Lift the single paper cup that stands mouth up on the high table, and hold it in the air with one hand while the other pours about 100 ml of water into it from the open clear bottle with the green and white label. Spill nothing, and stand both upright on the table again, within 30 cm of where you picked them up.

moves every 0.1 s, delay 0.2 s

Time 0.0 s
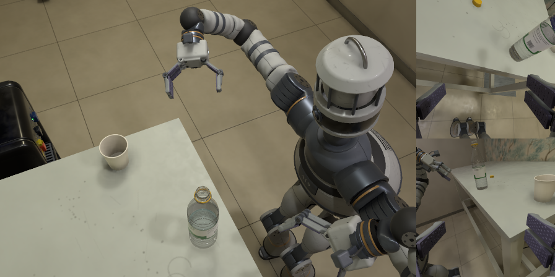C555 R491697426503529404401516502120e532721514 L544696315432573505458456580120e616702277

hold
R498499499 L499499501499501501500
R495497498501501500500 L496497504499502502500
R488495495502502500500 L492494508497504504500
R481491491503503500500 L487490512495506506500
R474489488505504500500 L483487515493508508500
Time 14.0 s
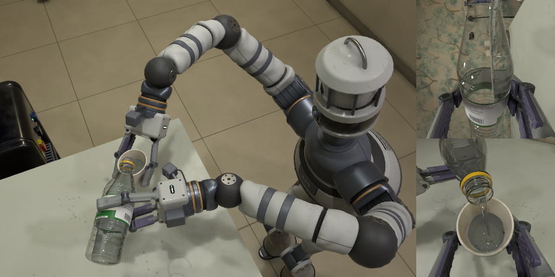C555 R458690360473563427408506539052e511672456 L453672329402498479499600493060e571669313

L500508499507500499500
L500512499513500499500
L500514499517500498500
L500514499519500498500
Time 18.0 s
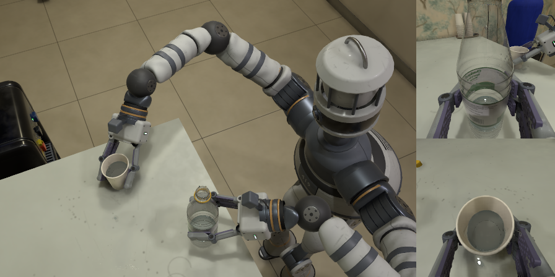C555 R445707368473563427408506539052e504680461 L494693334405531509510500600060e597689283

R500500500500500500540 L500500500500500500540
R500500500500500500540 L500500500500500500540
R500500500500500500540 L500500500500500500540
R500500500500500500540 L500500500500500500540
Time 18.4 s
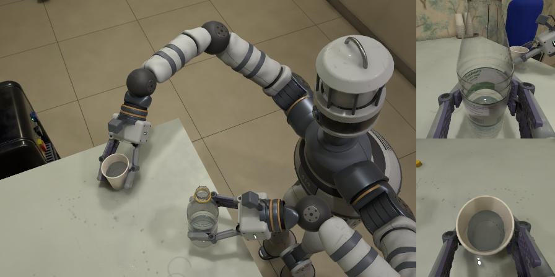C555 R445707368473563427408506539052e504680461 L494693334405531509510500600060e597689283

R500500500500500500540 L500500500500500500540
R500500500500500500540 L500500500500500500533
R500500500500500500531
hold
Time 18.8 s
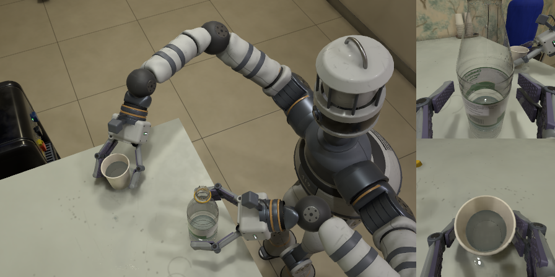C555 R445707368473563427408506539093e504680461 L494693334405531509510500600101e597689283

hold
hold
hold
hold
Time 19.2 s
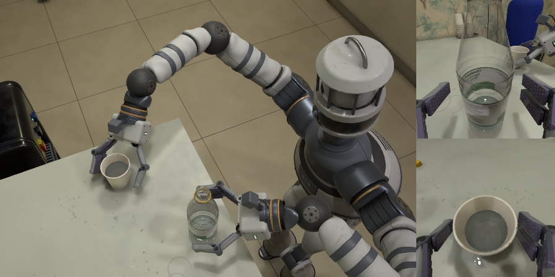C555 R445707368473563427408506539110e504680461 L494693334405531509510500600110e597689283

hold
R501497502 L504499499
R503494507 L510498499
R506486516 L521494498
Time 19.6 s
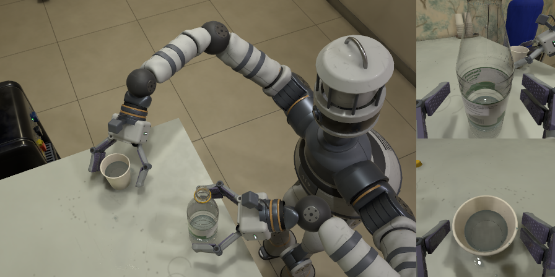C555 R445707368473563427408506539110e504680461 L495693334405531509510500600110e597689283

R510478526 L532489497e521508494
R512470533 L542485496e526513492
R514467537 L548483496e527516492
R513468536 L547483496e525515494
